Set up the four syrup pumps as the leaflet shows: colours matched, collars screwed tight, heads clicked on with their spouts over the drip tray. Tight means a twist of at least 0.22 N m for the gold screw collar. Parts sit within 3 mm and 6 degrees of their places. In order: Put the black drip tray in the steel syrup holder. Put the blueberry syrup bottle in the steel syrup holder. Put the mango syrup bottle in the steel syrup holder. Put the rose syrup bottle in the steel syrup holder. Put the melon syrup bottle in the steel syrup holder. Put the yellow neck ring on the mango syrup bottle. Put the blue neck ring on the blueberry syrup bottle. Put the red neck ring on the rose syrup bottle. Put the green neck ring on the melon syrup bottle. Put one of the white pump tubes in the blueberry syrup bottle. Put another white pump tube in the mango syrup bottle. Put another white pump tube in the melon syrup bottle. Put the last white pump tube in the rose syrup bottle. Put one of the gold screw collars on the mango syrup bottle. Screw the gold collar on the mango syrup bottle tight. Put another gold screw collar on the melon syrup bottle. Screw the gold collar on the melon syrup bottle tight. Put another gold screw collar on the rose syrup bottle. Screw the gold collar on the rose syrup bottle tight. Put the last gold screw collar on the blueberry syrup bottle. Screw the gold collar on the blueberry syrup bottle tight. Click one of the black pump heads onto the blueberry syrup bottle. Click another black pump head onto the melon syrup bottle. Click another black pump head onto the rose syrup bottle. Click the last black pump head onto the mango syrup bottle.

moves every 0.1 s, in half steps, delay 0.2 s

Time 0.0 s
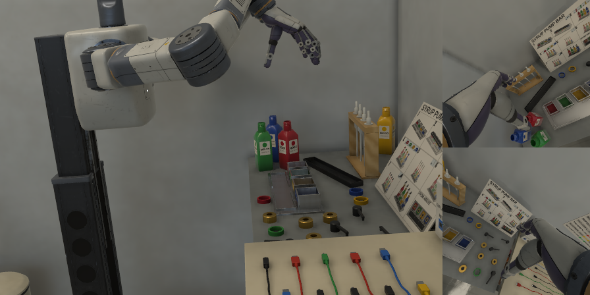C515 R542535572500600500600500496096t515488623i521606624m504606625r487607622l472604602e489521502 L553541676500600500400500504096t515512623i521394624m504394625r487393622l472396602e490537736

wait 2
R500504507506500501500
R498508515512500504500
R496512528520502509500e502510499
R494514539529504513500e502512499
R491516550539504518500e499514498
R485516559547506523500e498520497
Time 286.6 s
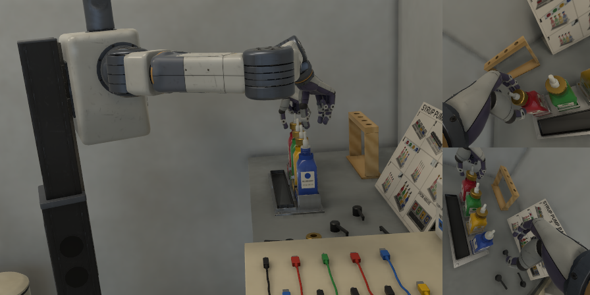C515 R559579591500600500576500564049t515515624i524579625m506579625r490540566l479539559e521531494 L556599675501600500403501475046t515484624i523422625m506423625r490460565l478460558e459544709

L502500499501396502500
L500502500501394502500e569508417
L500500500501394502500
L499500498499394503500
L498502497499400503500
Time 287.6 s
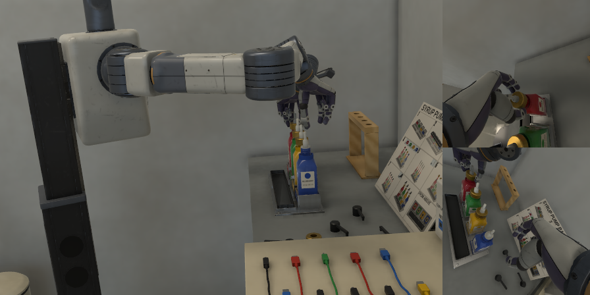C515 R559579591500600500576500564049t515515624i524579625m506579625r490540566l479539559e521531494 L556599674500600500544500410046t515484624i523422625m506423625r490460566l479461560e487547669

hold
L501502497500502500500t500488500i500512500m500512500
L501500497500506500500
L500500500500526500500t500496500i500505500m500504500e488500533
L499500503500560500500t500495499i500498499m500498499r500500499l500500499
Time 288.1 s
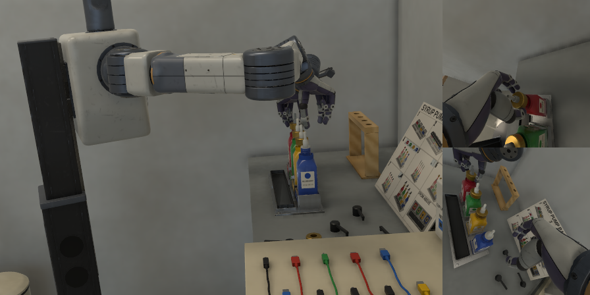C515 R559579591500600500576500565049t515515624i524579625m506579625r490540566l479539559e521531494 L556599674500600500547501412042t515482624i524425626m506425625r490460566l479461560e488547668

L499500503500586500500t501484496i499503498m500502497r500500497l500500498
L498502504500600500500t502474492i499509497m500509496l501500497e449496600
L498502501498604501500t501477493i499510497m500511496r500500497
L498500501498604501500t500476493i499515497m500515496r500500497l501499497
L500500500500604500500
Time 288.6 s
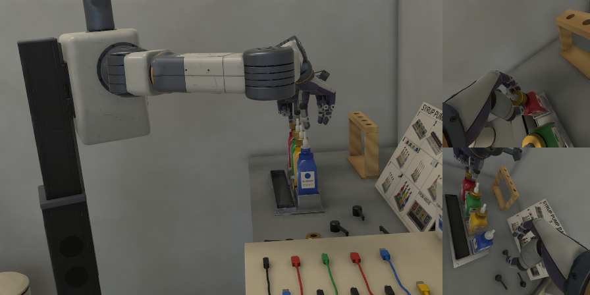C515 R559579591500600500576500564049t515515624i524579625m506579625r490540566l479539559e521531494 L556599674500600501502501400032t516476624i523429625m506428625r490460565l479461558e480547685

L498500501500606500500i498514497r500500497l500500498e433490575
L498502501500606500500t500474492i498512497r499500497l500500498
L499502503497606499500
L500502500497604499500r500499497l500499498e449490543
L499500503499594498500e467480530
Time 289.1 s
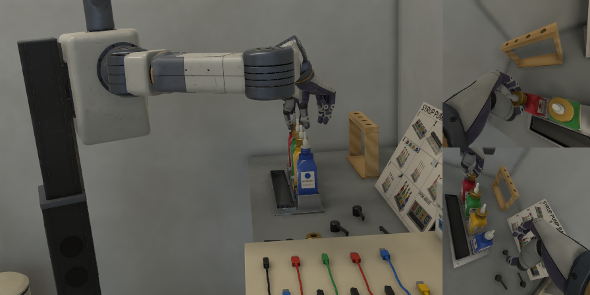C515 R559579591500600500576500565049t515515624i524579625m506579625r490540566l479539559e521531494 L556599674500600502415500447030t517476624i524431625m507430625r490460560l479461554e464545705

L500500504499584498500
L500500504498580501500r499499499l500499499
L501502502498580501500
L501500502497580499500
L502500503499582498500r500499499l500499499
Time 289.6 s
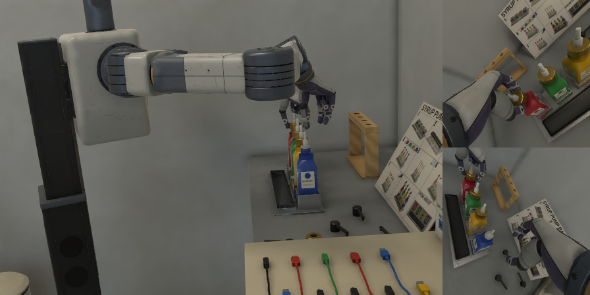C515 R559579591500600500576500564049t515515624i524579625m506579625r490540566l479539559e521531494 L556599674501600501402500519030t516476624i524431625m507430625r491459557l479460552e456543711

L501500502500586500500
L501502502500588500500
L503502501499590503500
L502500499499578503500t499475492i499511497m499512496r500499499
L502500499500544500500t499474492i498512497m499513496
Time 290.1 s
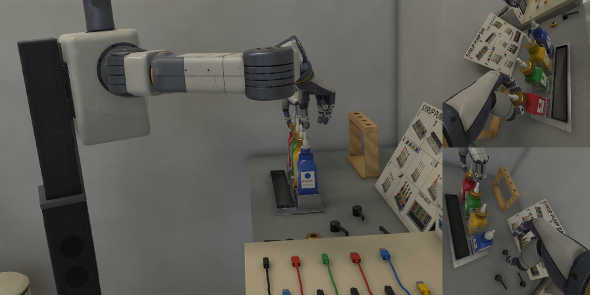C515 R559579591500600500576500564049t515515624i524579625m506579625r490540566l479539559e521531494 L556599675501600500447501585030t516476624i524431625m507430625r490458556l478458551e465548703

hold
Lt500476492i498511497
L499500503t499479494i499510498m500511496
Lt499484496i500507498m500509497
L501500502501498502500t500493499i500503500m500504499
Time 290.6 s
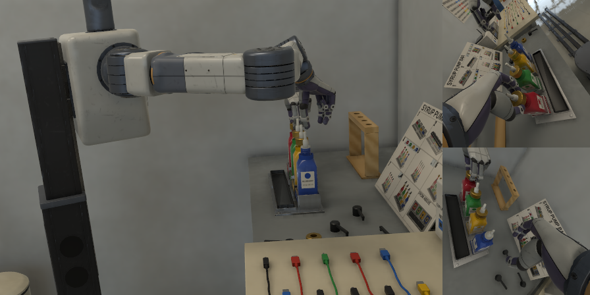C515 R559579591500600500576500565049t515515624i524579625m506579625r490540566l479539559e521531494 L556599674501600499481501598030t515476624i523431625m506430625r490457555l478458551e475546693

L500500500501494502500t500501500i499500500m500499500e497494507
L501500502500468500500t500502500i499497500m500497500e469500538
L499502503502434499500t500504500i500495500m500496500
L497502502500412500500t500507500i500492500m500493500r500501502l500501501
L497498499499410498500t500506500i500493500m500495500r500502506l501502505
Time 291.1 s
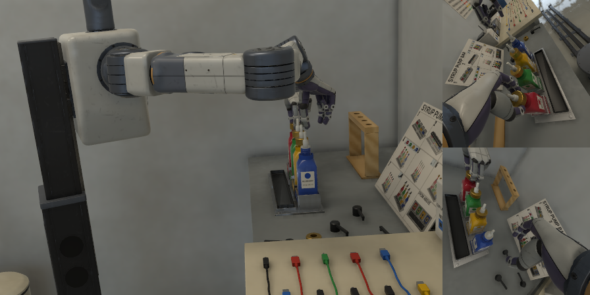C515 R559579591500600500576500564049t515515624i524579625m506579625r490540566l479539559e521531494 L557599674500600500472500596034t515478624i523429625m506428625r490457555l478458551e473546696

L501498497499414498500t500503500i500495500m500498500r500502504l500502504e451476547
L502500496499420498500i501500500r500501507l501502504
L501500497499424498500i500502500l500501504
L499500498499424498500r500501505l501501504e487492510
L499498498499422498500r500500502l500500503
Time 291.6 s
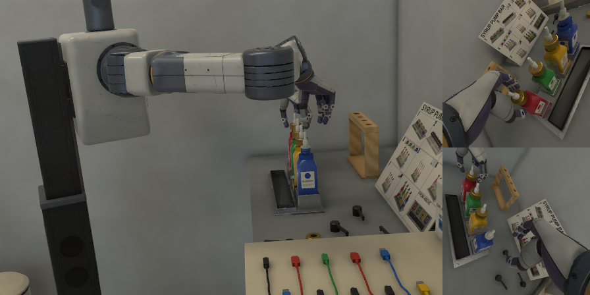C515 R559579591500600500576500565049t515515624i524579625m506579625r490540566l479539559e521531494 L556599675500600501413500550047t515484624i524420625m506422625r490459561l478460555e458543710

L500500500500420500500r500500501
L502500499500412500500
L502500499500402500500
L502500499500398500500e554504454
L502502499501396502500
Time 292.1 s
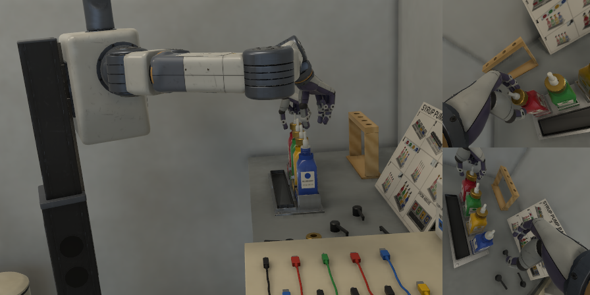C515 R559579591500600500576500564049t515515624i524579625m506579625r490540566l479539559e521531494 L556599675500600501402500480046t515484624i523423625m506423625r490460566l478461559e459542710

L503500501501394502500
L500500500501394502500e566512421
L499500498501394502500
L499500498501394502500
L499502498499398503500e556504401
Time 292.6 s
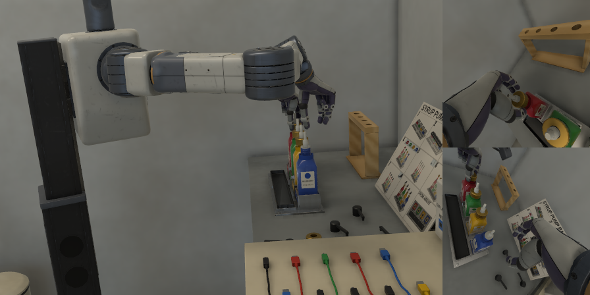C515 R559579591500600500576500564049t515515624i524579625m506579625r490540566l479539559e521531494 L556599675501600500458501409046t515484624i523423625m506423625r490459566l478461559e474545695

L498502497499404503500
L498500497499422503500
L496502498499454503500
hold
hold
